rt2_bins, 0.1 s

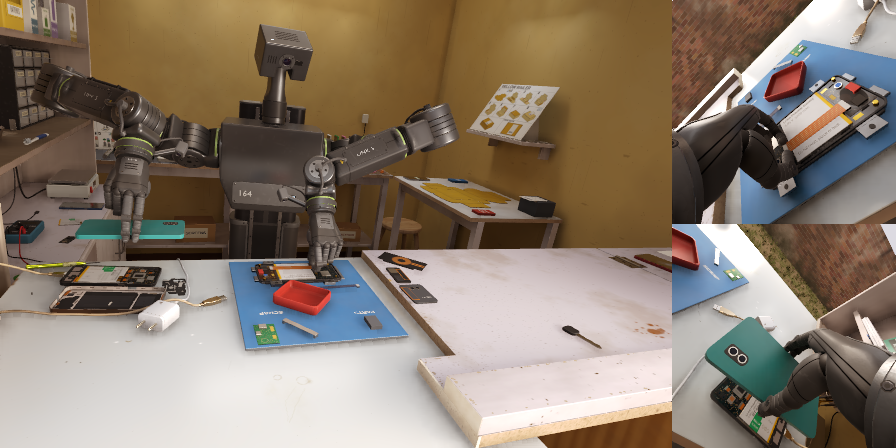R 519 -239 103, 2 -8 -100, 99 14 1, 72, tips 13 -3 105, 19 82 105, 5 82 105, -9 36 47, -19 35 43. L 465 90 11, 1 -4 -100, -99 -15 0, 4, tips 15 -27 91, 16 -50 92, 6 -38 53, -9 -36 48, -18 -35 43. Base. Camera 1260 -37 375, -93 19 -31, 16 98 12

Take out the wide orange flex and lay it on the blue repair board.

0 128 128 128 128 128 128 75 128 128 128 128 128 128 128 128 128 128 128 128 128 128 128 128 128 130 128 128 128 255 128 128 128 128 128 128 128 128 128 128 128 128 128 128 128 128 128 128
